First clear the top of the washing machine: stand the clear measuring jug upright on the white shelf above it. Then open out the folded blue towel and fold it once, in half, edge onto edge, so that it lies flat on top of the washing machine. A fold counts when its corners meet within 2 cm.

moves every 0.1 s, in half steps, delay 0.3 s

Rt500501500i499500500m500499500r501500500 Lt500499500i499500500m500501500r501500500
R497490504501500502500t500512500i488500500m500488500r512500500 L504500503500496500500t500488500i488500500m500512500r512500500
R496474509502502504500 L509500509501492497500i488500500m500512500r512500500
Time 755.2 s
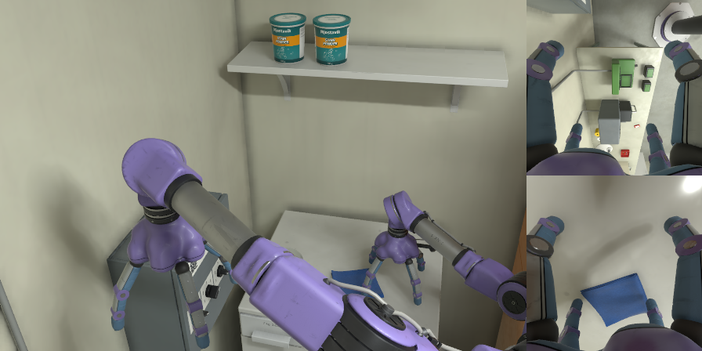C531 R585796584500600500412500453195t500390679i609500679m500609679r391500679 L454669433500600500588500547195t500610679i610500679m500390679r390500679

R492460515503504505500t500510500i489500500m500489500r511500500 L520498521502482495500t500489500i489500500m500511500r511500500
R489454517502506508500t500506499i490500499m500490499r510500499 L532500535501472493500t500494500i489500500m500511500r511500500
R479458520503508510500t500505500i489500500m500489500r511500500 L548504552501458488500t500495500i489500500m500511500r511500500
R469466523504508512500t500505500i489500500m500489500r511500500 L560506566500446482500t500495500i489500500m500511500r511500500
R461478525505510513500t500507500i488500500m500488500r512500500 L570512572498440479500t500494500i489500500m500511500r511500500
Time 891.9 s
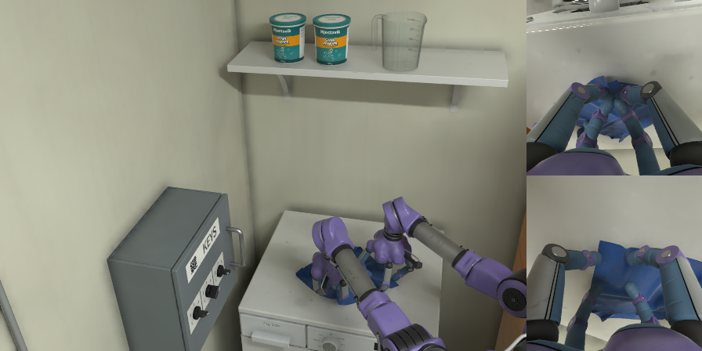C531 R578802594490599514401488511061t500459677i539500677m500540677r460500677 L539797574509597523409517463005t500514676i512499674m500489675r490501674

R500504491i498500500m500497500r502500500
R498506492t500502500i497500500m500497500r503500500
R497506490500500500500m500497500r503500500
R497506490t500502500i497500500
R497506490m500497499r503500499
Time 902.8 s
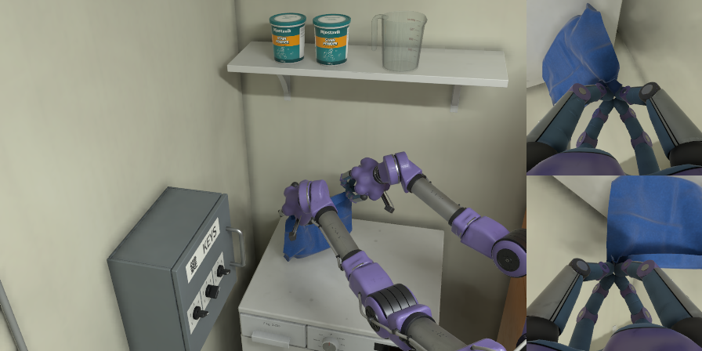C531 R559750641461565564413451496005t500487677i511501676m500512676r490499675 L513752616484566574409518464006t500514677i512499676m500489676r490501675

R532562449479500486500t500510494i486499492m500487492r511501493 L530560450477504492500t500491495i487501493m500513493r511499494
R531562447479500486500t500512493i484499490m500484491r514501492 L530560450477504492500t500489494i485501491m500515491r514499492
R529560448479498486500t500514491i481499487m500482488r516501489 L528558451477504492500t500487492i482501489m500518489r516499490
R530560450477498487500t500515491i479499486m500480487r518501488 L528556451477506492500t500485491i480501487m500520487r518499488
R528556451477500487500 L529554453477506492500
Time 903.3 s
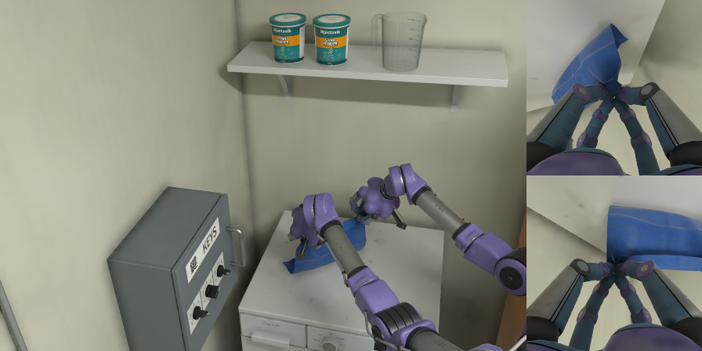C531 R566765629467578553409460503004t500487678i511501677m500511676r491499675 L520766604490578562409518464004t500513677i512499676m500489676r491501675

R528552451477500487500 L528550454477504492500
R529550453479498486500 L528548454475504491500
R528550454478498484500m500480487 L526546455477504490500
R526548455479498486500 L525544457477504492500
R526544455480500488500 L525542457477504492500
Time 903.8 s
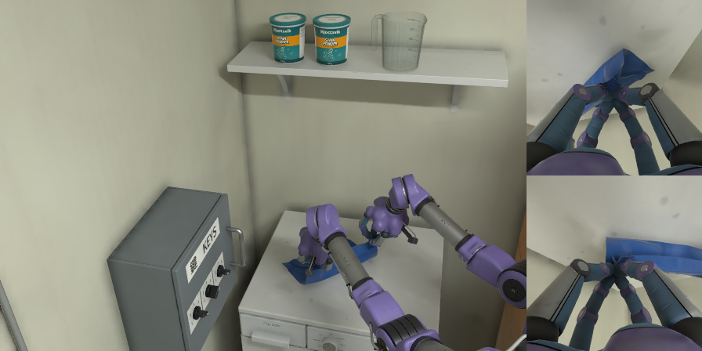C531 R575781614477591535404472508003t500488677i511502676m500511676r491499675 L528782589499590544408517464003t500512677i512499676m501490676r492501675

R525538457481500490500t500513492i482498488m500483489r515501491 L524534460480504492500
R522530461484500491500t500514491i480498487m500481488r516501489 L521528462483504493500
R520522465486498491500t500515491i479498486m500480487r518501488 L518522466486504496500
R517516468490498494500t500513492i482498488m500483489r515501490 L515516472489502497500
R511508478493500495500t500511494i485498491m500486492r512501493 L512512480t500491494i487501492m499513492r511499493
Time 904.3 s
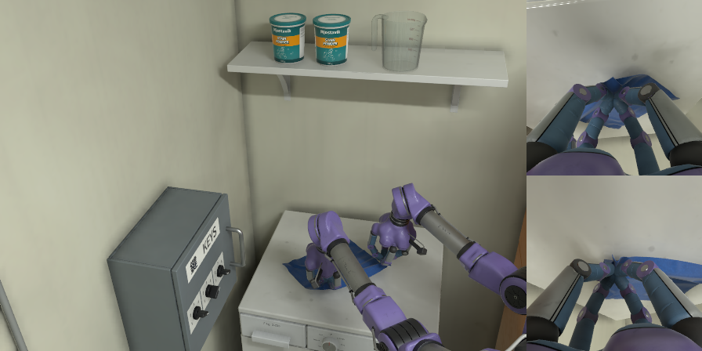C531 R582792602486597519402483511003t500488677i511502676m500511676r491499675 L535792578507596528408517464003t500512677i512499676m501490676r492501675

R508508485t500506497i492498496m500493496r505500498 L505506488496502497500t500495498i494501497m499506497r504499498
L502502495
L499500498497500499500t500495497
Lt500494497i492501496m500508496r506499497
hold
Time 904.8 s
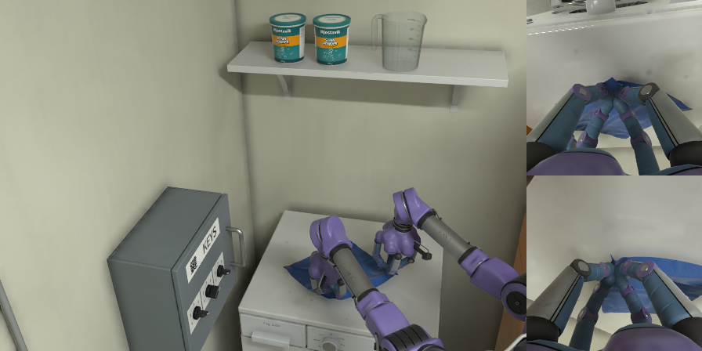C531 R585795596489598514401488512005t500487678i511501677m500512676r491499676 L537795573509597523408517464005t500513678i512499676m500489676r491501675

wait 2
Lt500493496
R500502500 L500502500
R499512498 L502512499
R499520498 L502520499
R496524497 L502524499
R497524499i491499495 L502522499
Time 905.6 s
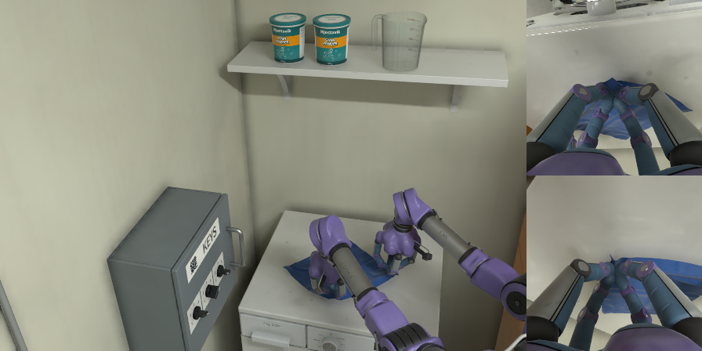C531 R585795596489598514401488512005t500487678i511501677m500512677r491499676 L537795573509597522408517464005t500513678i512499676m500489677r490501676

R498524496 L504522498
R499518498 L504520498
R500510500
Rm500492496 L502504499t500494497
R501502502t500503498i496499498m500496498r502501499 Lt500497498i496501498m499504498r502499499
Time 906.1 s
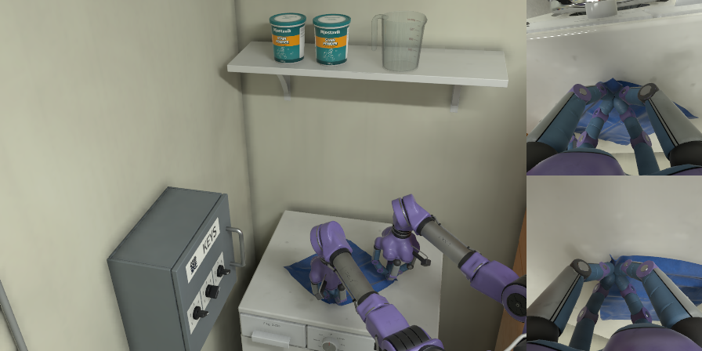C531 R584801596489599514401488512005t500487678i511501677m500512677r491499676 L538801573510597522408517464005t500513678i512499676m500489677r490501676

Rt500497500i504499501m500503501r495501502 L504500500t500502500i503501501m500496501r495499502
R501500502t500495501i507499502m500506502r492500503 Lt500505501i506501502m500493502r492499503
R502500504t500492501i510499502m500508502r490500503 L502500499t500508501i509501503m500491502r490499503
Rt500492501i507499501 L502500499t500508501i507501502
R502500504t500490501i507499500m500507500r493500500 L502500499t500510501i507500501m500493501r493500501
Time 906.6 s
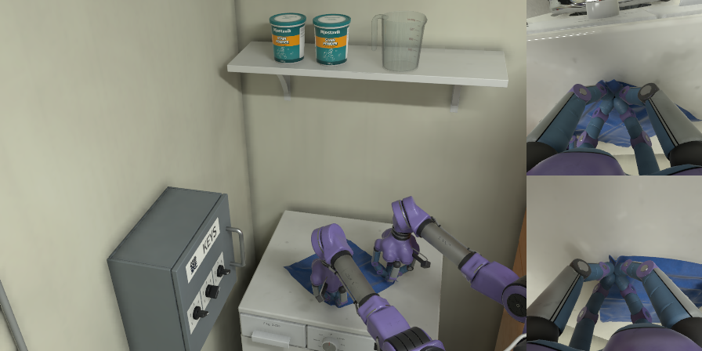C531 R584802596489598514401488512007t500486678i512501677m500513677r489500676 L538802573509597522408517464007t500514678i513499677m500488677r489501676

Rt500491501i506500500r495500500 L503500501t500509501m500496500r495500500
R500500504t500489501i507500500m500506500r494500500 Lt500510501i508500500m500494500r494500500
R500502504t500491501i504500500 L501500502t500509501i507500500
R501502506t500490501i505500500m500505500r494500500 L501500502t500510501i506500500m500494500r494500500
R501500506t500492501m500504500
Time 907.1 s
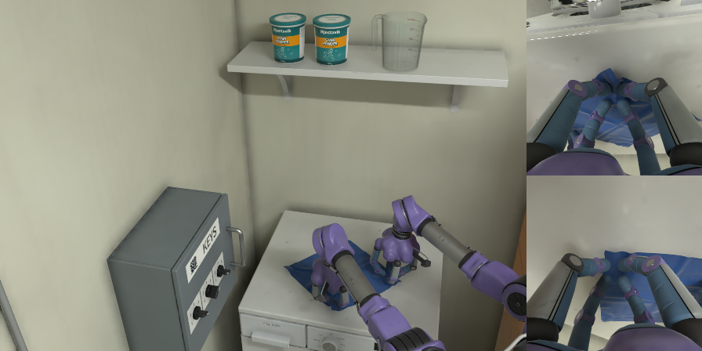C531 R585802597489598514401488512028t500476678i523500678m500523678r478500679 L539802573509597522408517464028t500525678i523500679m500477679r478500679

Rt500490502i506500501m500506500r494500500 L501500502t500509501i504500500m500495500r494500500
R502502504 L501500502m500496500
R502502504t500491501i506500500m500506500r494500500 L503500501t500509501i505500500m500494500r494500500
R503502505t500492501i504500500
R503500505 L501500502t500505502
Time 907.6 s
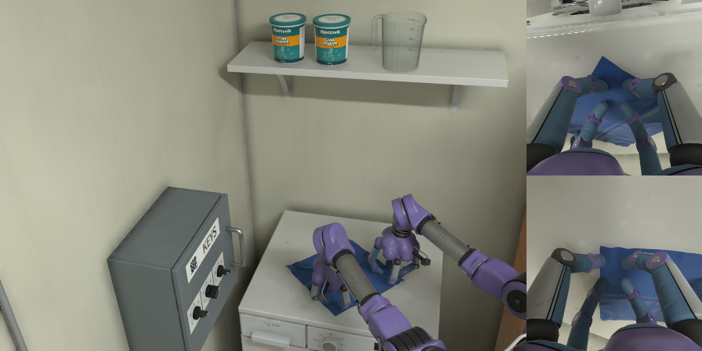C531 R585801598489598514401488512045t500465678i530500679m500530678r470500679 L539801573509597522408517464045t500535678i530500679m500470679r470500679

R502494504t500499500i495500498m500495498r505500498 L501494502t500501500i495500498m500506498r506500498
R501488502t500502500i493500498m500493498r507500498 L501486502500496500500t500499500i493500498m500508498r508500498
R498478501t500502500i498500499m500498499r502500499 L500478500500490500500t500499499i498500499m500502499r502500499
R498474501t500499500i508500501m500508501r492500501 L500472500500478500500t500501500i508500501m500492501r492500501
R498472501t500497501i512500502m500512502r488500502 L500474500497464499500t500503501i513500502m500487502r487500502
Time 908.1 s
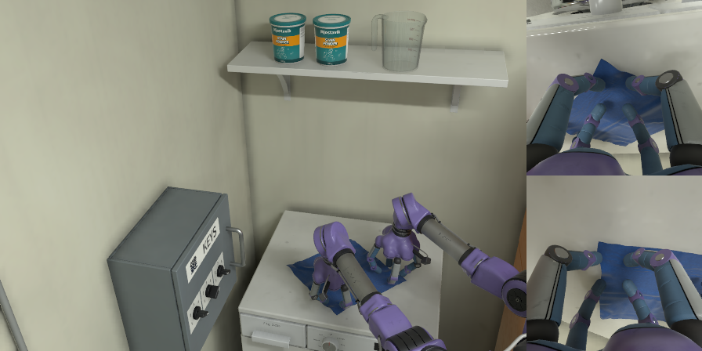C531 R585801599489599514401488512055t500459678i534500679m500534678r466500678 L540801573509597522408517464054t500540679i534500678m500466679r466500679

R498476501 L500478500496452500500
R499482503 L499482498496444500500
R499488503 L497486499496442500500i502500500m500498500
R498492501 L500492500496444500500
R498494501i501500500r499500500 L500496500496452500500
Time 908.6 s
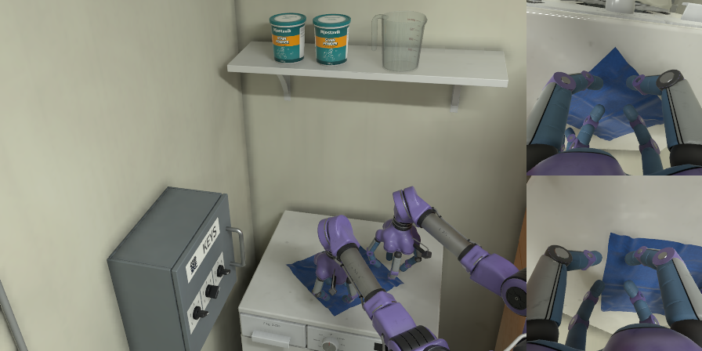C531 R585794599489598514401488512062t500459679i540500679m500540679r460500679 L540794573503598522423516438062t500541679i541500679m500460679r460500679

L500498500498466501500
L498498501498478501500
L500500500
hold
hold
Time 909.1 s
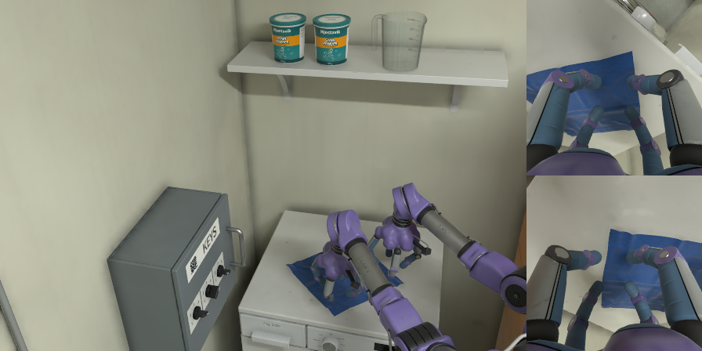C531 R585793599489598514401488512063t500458679i542500679m500541679r458500679 L539792573494598519455514412063t500542679i542500679m500459679r459500679

hold
R498506496500498500500t500497500i503500500m500504500r497500500 L496506497t500503500i503500500m500497500r497500500
R496510493500496500500 L492510493
R493514490500496500500 L485516490499502498500
R492516489500494500500m500501500 L484518491497504499500
R492518489500494500500 L484518491
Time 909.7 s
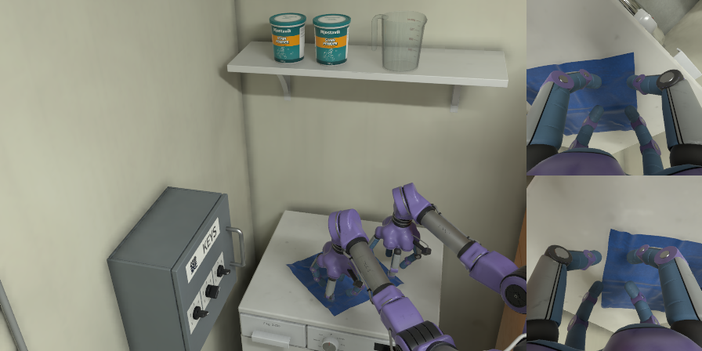C531 R585794599489598514401488511066t500457679i543500679m500543679r457500679 L539793572493598518457513410066t500543679i543500679m500457679r457500679

R494516492500496500500 L486516491
R495514496500498500500 L493516495
R499516498 L499518498
R502518499 L502518499
R501516502 L502516499
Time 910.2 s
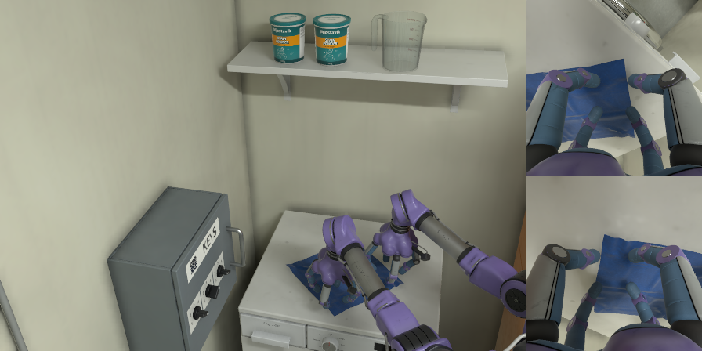C531 R583798597489598513401488507070t500455679i545500679m500545679r455500679 L535798570494598517456512411069t500544679i545500679m500456679r456500679

R500512500 L500512500
R500508500t500502500i498500500m500499500r502500500 L500508500t500499499i499500499m500502499r502500499
R500508496t500505498i494500498m500494498r506500498 L502506499t500496499i494500498m500506498r507500498
R499508494t500506498i491500497m500492497r509500497 L504506498t500495499i494500498m500507498r508500498
R498508492500500500500m500492498 L508506498i494500499m500507498r507500498
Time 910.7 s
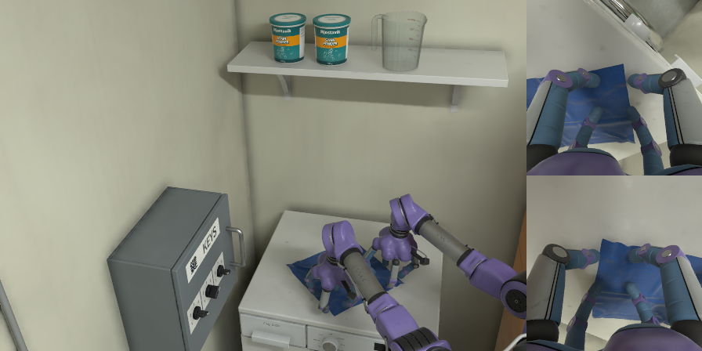C531 R583801597489598513401488506069t500456679i544500679m500545679r455500679 L535801570494598517456512411069t500544679i544500679m500456679r456500679

R499506494t500503500 L508504498t500497499i495500499m500505499r505500498
R499504494i498500500r502500500 L508504498t500497499i496500499m500504499r504500499
R498504492t500501500i498500500r502500500 L505504497500500500500
R498504492t500501500i498500500m500498500r502500500 L505504497i498500500m500502500
R498504492500500500500t500501500i498500500r502500500 L505502497i498500500r502500500
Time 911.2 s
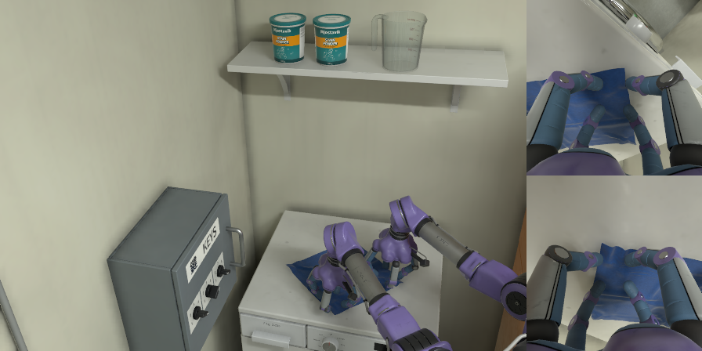C531 R583802596489599513401488506055t500462677i536500676m500537677r464500676 L536802569494598516456512411056t500539677i537500677m500463677r464500677

R500504491i498500500r502500500 L508502498t500499501m500502500
R500504491t500501501m500498500 L505502497
R498504492i498500500r502500500 L505502497i499500500r501500500
R498504492t500501501m500498500 L505504497t500499500i498500500m500502500r502500500
R497504490i498500500m500498500r502500500 L508504498t500499500
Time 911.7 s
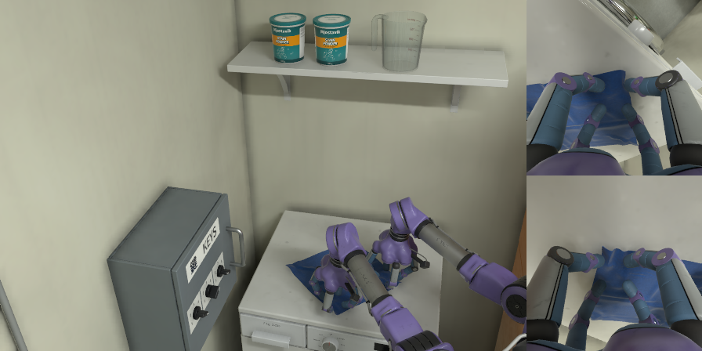C531 R582802594490599514401489506049t500466676i533500676m500534677r467500676 L538802569494598516456512411049t500535677i534500676m500467676r468500676

R498504492t500501501i498500500m500498500r502500500 L508504498500500500500i498500500m500502500r502500500
R499504494i498500500m500498500r502500500 Lt500499501i498500500
Rt500501501i498500500m500498500r502500500 Lm500502500r502500500
Rt500501500i498500500m500498500r503500500
Rt500501500i498500500m500498500 Lt500499500i498500500m500502500r502500500
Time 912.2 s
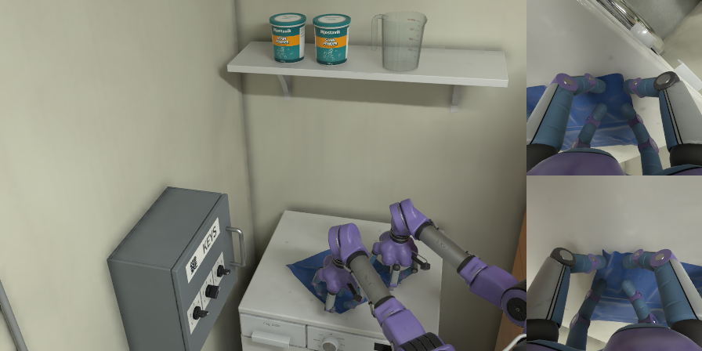C531 R582802592490599514401489506044t500468677i531500676m500532677r469500676 L539802568493598516456512411044t500533676i532500676m500469676r469500676

Rt500501500i498500500m500498500r503500500 Lm500502500r502500500
Rt500501500m500498499 Lt500499500i498500500
Rt500501500i498500499m500498499
Rt500503499i495500498m500495498r504500498 Lt500497499i495500498m500504498r504500498
R498504496t500505499i493500497m500493498r507500497 L502504499t500495499i493500497m500507497r507500497
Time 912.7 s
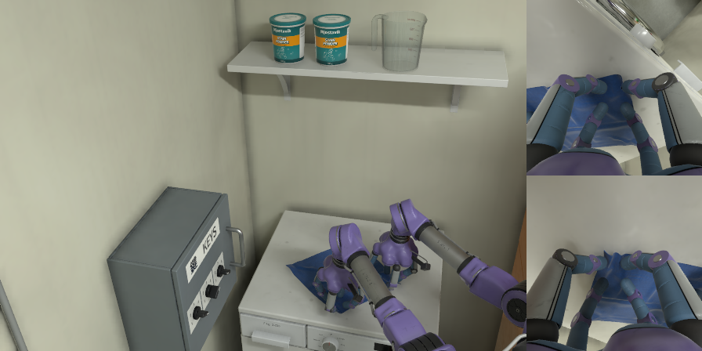C531 R582802592490599514401489506038t500471677i528500676m500529676r473500676 L539802568493598516456511411040t500531676i529500676m500472676r472500676

R498504496499500503500i493500498 L504504498501500497500
R500504496t500503499m500495498r505500498 L504502500t500497499m500505498r505500498
R500504496t500503499i496500499m500496499r503500499 L504502500t500500501i500500501m500500501r500500501
Rr503500499 L504502500t500498500i498500500m500502500r502500500
R498502496 Li497500500m500502500r502500500
Rt500501501i498500500r502500500 Lt500498500i496500499m500504499r504500499
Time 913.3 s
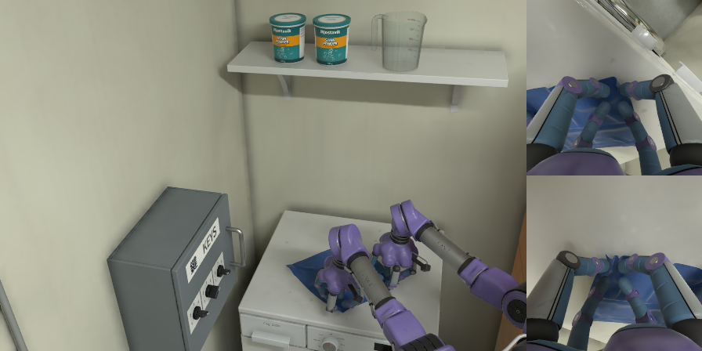C531 R582803591489598513401488506025t500477675i520500674m500521674r480500674 L540803568494599516456512411027t500525675i522500673m500479673r479500674

Rm500499500 L502502499t500500501i500500501m500500501r500500501
Lt500498500i498500500m500502500r502500500
R499502498t500501500i498500500m500498500r502500500 L503502501t500498500i497500499m500503499r503500499
Rt500502500m500498500 Lt500498500
Ri498500500m500498500r502500500 Lt500498500i497500499m500503499r503500499
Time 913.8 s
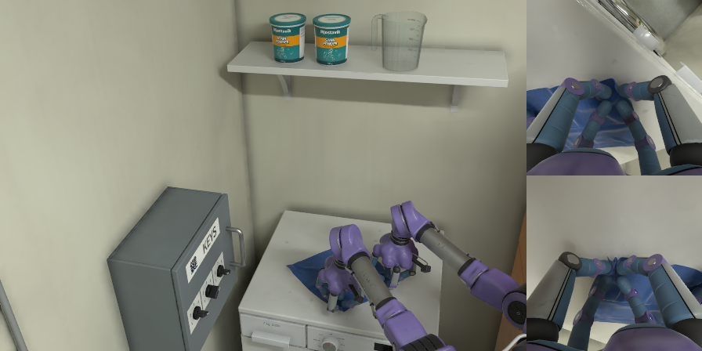C531 R582803591489598513401488506020t500479675i517500673m500519673r482500673 L540803567494599516456512411022t500523675i520500674m500481674r481500674

Rm500498499
Rt500501500i498500499m500498499r502500499 L502502499t500498500i498500500m500502500r502500500
R499502498 Lm500502500r502500500
Rt500501500m500498500 Li498500500
Ri499500500r501500500 Lt500499500i498500500m500502500r502500500
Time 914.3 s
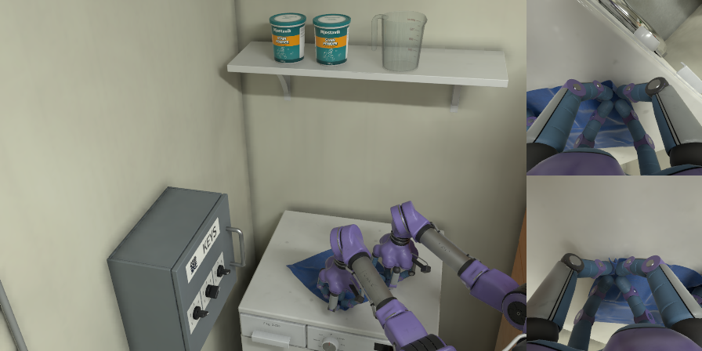C531 R582803590489598513401488506014t500482674i515500673m500516673r485500673 L541803567495599516456512411016t500520675i516500673m500484673r485500673

Ri499500500r501500500 Li498500500
Lt500499500m500502500r502500500
Rt500501501i499500500m500499500r502500500 Lt500499500i498500499
Ri499500500 Lt500498500m500502499r502500499
Ri498500500
Rt500501500m500498500r502500500 Li498500500m500502499r502500499
Ri497500500 Lt500499500
Ri497500499r502500499
Rt500502500m500497499r502500499 Li498500499m500503499r502500499
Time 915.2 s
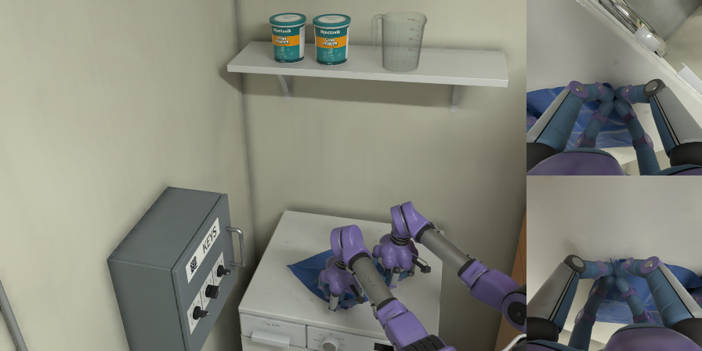C531 R582803590489598513401488506009t500484675i513500673m500514673r487500673 L541803567495599516456512411009t500516675i513500673m500487673r488500673

Rt500503499i496500498m500496498r504500498 Lt500498499i496500498m500504498r504500498
Rt500508496i488500493m500489493r511500494 Lt500492496i489500494m500512494r511500494
Rt500510494i485499491m500486491r514500492 Lt500490495i486500492m500514492r514499492
R500500500i485499491 L500498500i486500492m500514492
R500498500t500509495m500487492 Lt500494497i491500495m500509495r508499496
R500494500 L501494502t500499500i498500500m500502500r501499500
R499488503498500501500i486499492m500489494r510502494 L499488503502500499500i499500500m500501500r500499501
R499480503497500504500t500504498i493499497m500496498r503502499 L499480503503502496500i498500499r501499500
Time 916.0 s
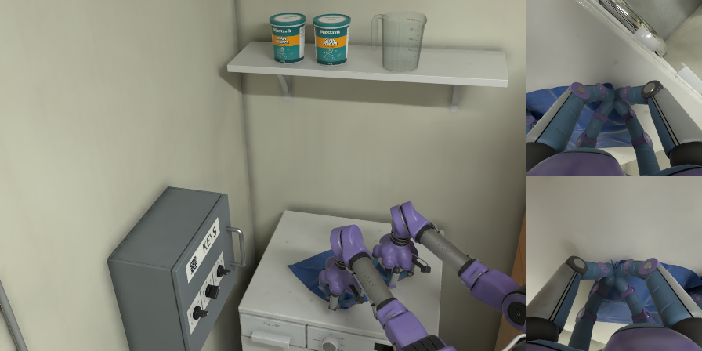C531 R582803590488598513401488506004t500487674i512501673m500510672r492498672 L541803567495599516456512411005t500514675i511500673m500490673r491501673

R498472505t500501500i497499499m500500501r499502501 L496474502m500503498r502499499
R499472503499498503500m500499500 L497472504503500496500i496500499r503499499
R499474503499498503500 L497474504503500496500
R499486503t500503499i496499498m500497499 L498484501
R499494503498500501500 Lt500497499i496500498
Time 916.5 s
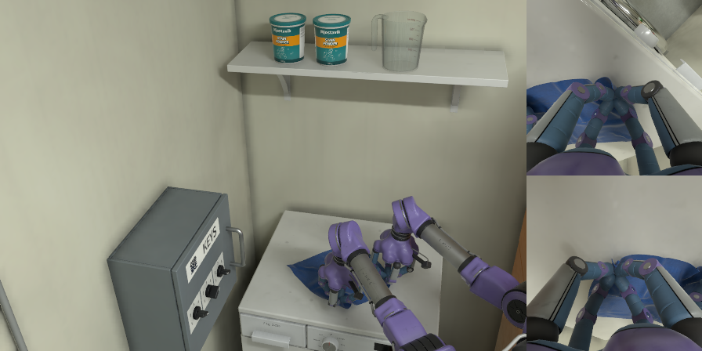C531 R581797591486598512401486506007t500485676i512501675m500512674r490499673 L541798568497598518456515412007t500515676i512500674m500488674r490501674

Rr502501499 Lm500504499
Ri495499498m500496498
Lm500505498r503499498
R500498500 L498496501t500496498
R500490500501500502500r503501499 L498490501r504499498
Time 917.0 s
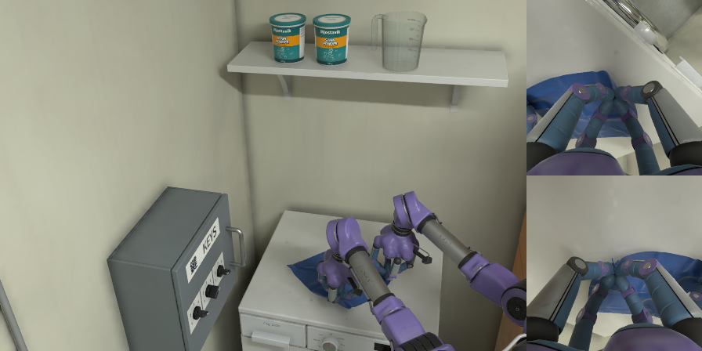C531 R581796591485598511401485506007t500486676i512501675m500512675r490499673 L540796568498598519456516412007t500515676i512499675m500488675r490501674

R501480502t500504498 L496478500502500499500
R499464503502500504500 L492462498505500497500
R500450504501500506500 L487448498507502496500
R500442504501500506500 L486442496506502494500
R503440505503500505500 L487438498506500494500
R502440504504500507500 L489436497509500495500i494501497m500506497r505499498
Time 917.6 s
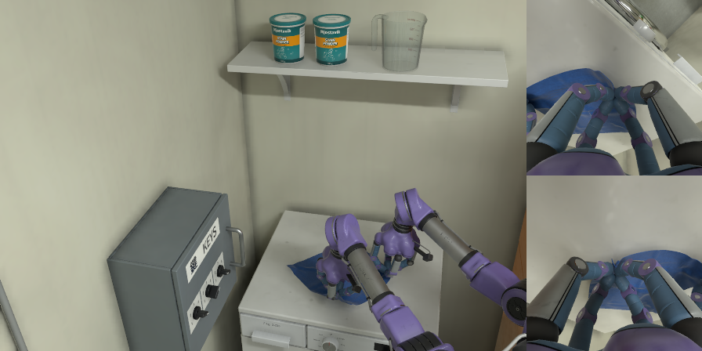C531 R581792591484598512402483506007t500486676i512501675m500512675r490499674 L539791568499598520456518412007t500514676i512499675m500488675r490501674

R504438503504500507500 L491432496510502497500i495501497m500505497r504499498
R504438503504500507500 L490432494510502497500t500496498i494501497m500506497
R504436500505500509500 L492432493511500499500t500494497i492501495m499509495r507499496
R505434497507500510500 L496434493512500498500t500492496i489501494m499512494r510499494
R507434496507500510500 L499434494513500500500t500494497i492501495m500509495r507499496
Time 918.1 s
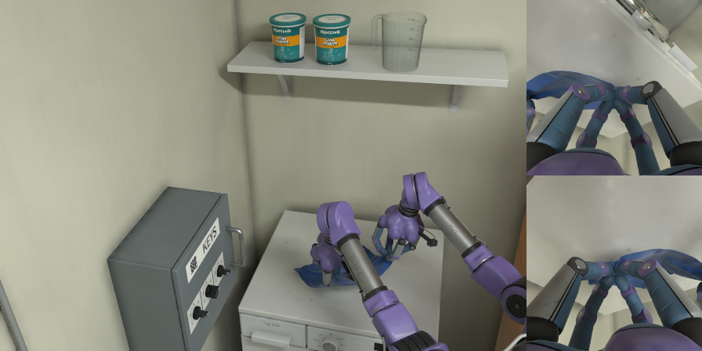C531 R582774593477596515403476505007t500486676i512501675m500512675r490499674 L536773567503596529455527415007t500514676i512499675m501488675r490501675

R504438495507500510500t500504498i494499497m500495498r504501499 L498434492512500501500t500492496i489501494m500511494r510499494
R504440495507500510500 L498438492512500501500t500496498i494501497m500506497r504499498
R504442495507500510500i495499497r503501499 L500440491512500501500i495501497m500505497
R504444495506500508500i494499497 L500444491512500501500t500496498
R504448495506500508500 L502446495510500502500
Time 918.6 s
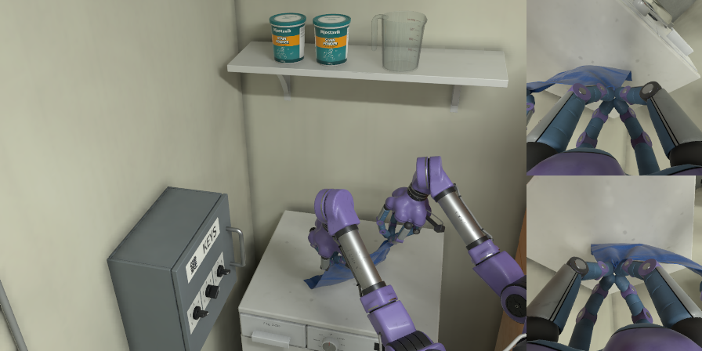C531 R583759592469593521405468503007t500486676i512501675m500512675r490499674 L535757566503592538456535418005t500514676i511499675m500489675r491501674

R504450495506500508500 L502450495510498502500
R504452495506500508500 L502452495510498502500
R504454495507500505500r503501498 L501454493510500502500
R503458496507500505500 L502456495510500502500
R503464496506500506500 L503464496507500501500
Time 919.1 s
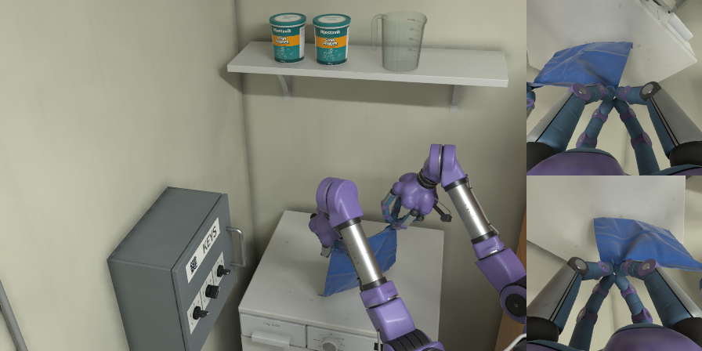C531 R584743591462588527408460501007t500486677i512501675m500512675r490499675 L536741564501587549456544422006t500514677i512499675m500488676r490501675

R504474498 L503474496504500500500
R502486499501500502500 L501486497503500501500
L499494498
hold
R500500500
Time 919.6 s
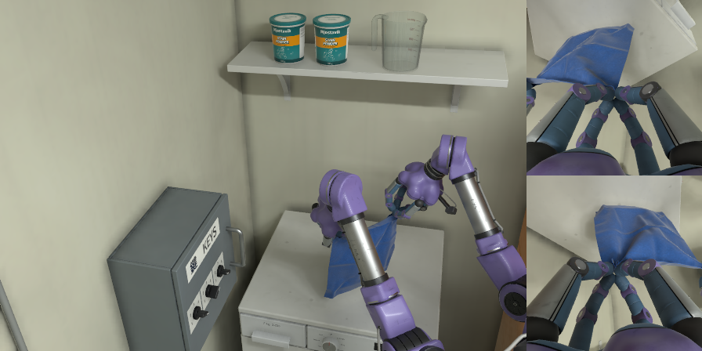C531 R585734590458585531410456499007t500486677i512501675m500512675r490499674 L536732563500584554455548425006t500514677i512499675m500488676r490501675

hold
hold
hold
hold
hold
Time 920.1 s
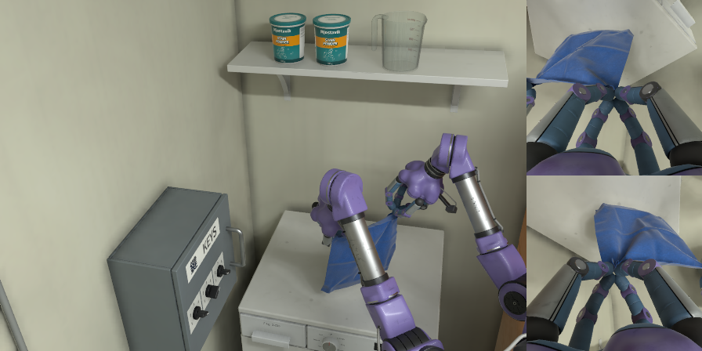C531 R585733590458585531410456499007t500486677i512501675m500512675r490499674 L536731563500584554455549425006t500514677i512499675m500488676r490501675

hold
hold
hold
hold
hold
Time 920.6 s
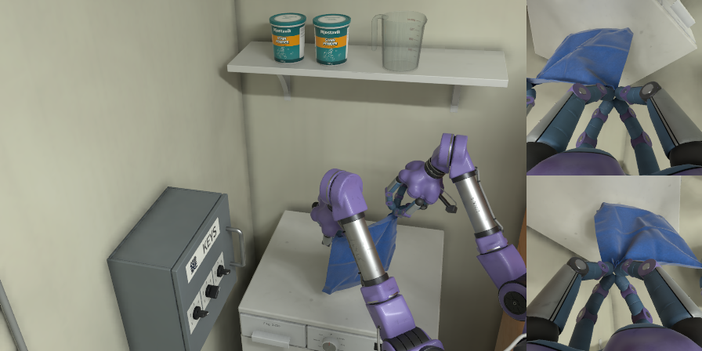C531 R585733590458585531410456499007t500486677i512501675m500512675r490499674 L536731563500584554455549425006t500514677i512499675m500488676r490501675

hold
hold
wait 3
R505506488499498503500 L504508491499500498500
R513514477496496505500 L510518481500502496500
R519524472492494506500 L515526472500504496500
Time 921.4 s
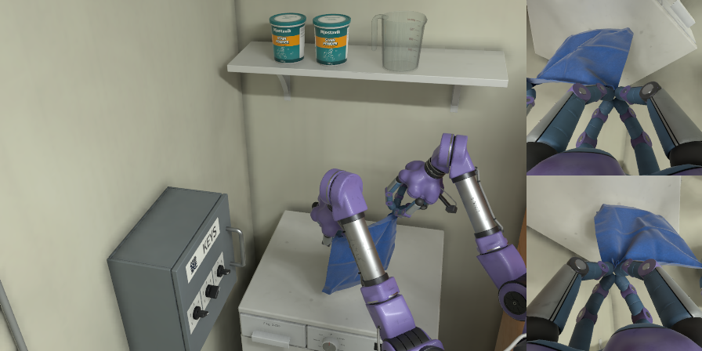C531 R585733590458585531410456499007t500486677i512501675m500512675r490499674 L536731563500584554455549425006t500514677i512499675m500488676r490501675

R516530478493494508500 L510532477500504496500
R497534504499500503500t500505497i493499496m500494496r504501497 L497534504
R478536536505504497500t500504498i494499497m500495497r503501498 L481536537500498500500
R460540566508506494500t500505498i493499497m500494497r504501498 L464540569501496506500
R455546582510508493500t500507496i490499494m500491495r507501496 L456544584505496509500t500494497i492501495m500509495r507499496
